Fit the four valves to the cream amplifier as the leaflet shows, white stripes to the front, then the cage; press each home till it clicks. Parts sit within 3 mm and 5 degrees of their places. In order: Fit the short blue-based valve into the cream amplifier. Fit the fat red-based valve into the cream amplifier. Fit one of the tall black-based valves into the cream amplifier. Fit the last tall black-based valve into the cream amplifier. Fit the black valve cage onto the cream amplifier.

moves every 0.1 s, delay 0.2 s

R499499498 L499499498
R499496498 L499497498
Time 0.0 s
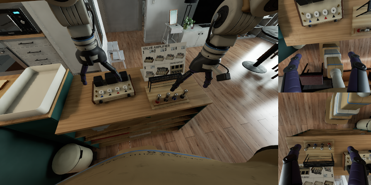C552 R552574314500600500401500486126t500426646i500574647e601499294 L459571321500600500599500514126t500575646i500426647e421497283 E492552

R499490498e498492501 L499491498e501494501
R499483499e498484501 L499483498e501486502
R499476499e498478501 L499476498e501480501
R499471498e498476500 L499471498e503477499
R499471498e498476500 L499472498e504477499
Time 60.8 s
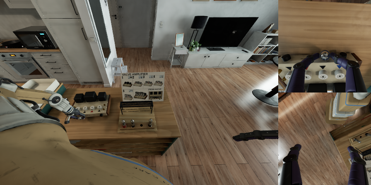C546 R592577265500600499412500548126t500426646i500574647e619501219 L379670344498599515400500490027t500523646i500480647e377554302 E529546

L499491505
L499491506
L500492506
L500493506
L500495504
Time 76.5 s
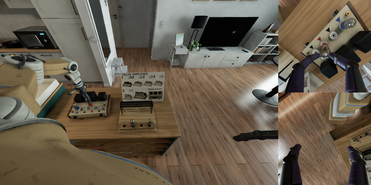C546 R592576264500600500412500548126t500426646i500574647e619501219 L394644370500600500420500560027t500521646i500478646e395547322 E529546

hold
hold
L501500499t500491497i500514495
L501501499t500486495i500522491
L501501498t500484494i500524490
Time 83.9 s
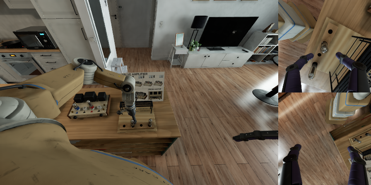C546 R591577264500600500412500548126t500426646i500574647e619501219 L485653333500600500451500587062t500539646i500461646e439556335 E529546

hold
L500509499t500488500i500512500
L500519499501501500500
L500523498t500488500i500512500
L499521499t500488500i500512500
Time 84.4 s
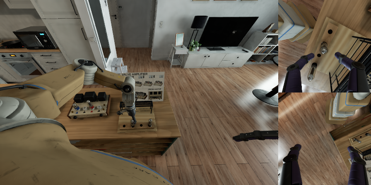C546 R591577264500600500412500548126t500426646i500574647e619501219 L485655333500600500452500587050t500533646i500466647e439557335 E529546

L499517499t500497500i500502500
L499511499t500496499i500507498
L499505499t500495498i500509497
Li500509498
hold
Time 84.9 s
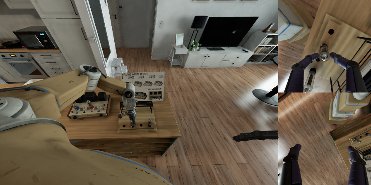C546 R591577264500600500412500548126t500426646i500574647e619501219 L485665333500600500452500588029t500522646i500477646e441563333 E529546

L499499499
hold
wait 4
L499487499
L496475500
L484468504500498500500
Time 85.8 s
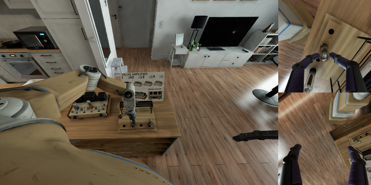C546 R591577264500600500412500548126t500426646i500574647e619501219 L485664333500600500452500588027t500522645i500478646e441563333 E529546

L470468508500495500500
L459473512500493500500e461478502
L452478515499492500500
L451482515499492500500
L451482515500492501500
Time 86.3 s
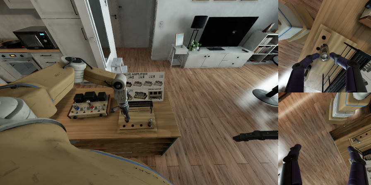C546 R591577264500600500412500548126t500426646i500574647e619501219 L472650337500600501446499584027t500522645i500478646e428554335 E529546

L450481515500492501500
L452482514500492501500
L451482514500492500500
L451482515500492500500
L451481515500492501500
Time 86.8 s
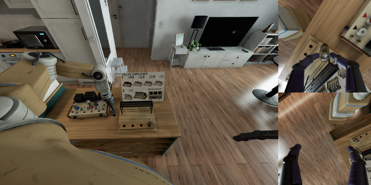C546 R592576264500600500412500548126t500426646i500574647e619501219 L447641345500600500434500575027t500522645i500478646e405546329 E529546

L453481515500492501500
L452481514500492501500
L451481514501492501500
L452482514501492501500
L452482514500492501500
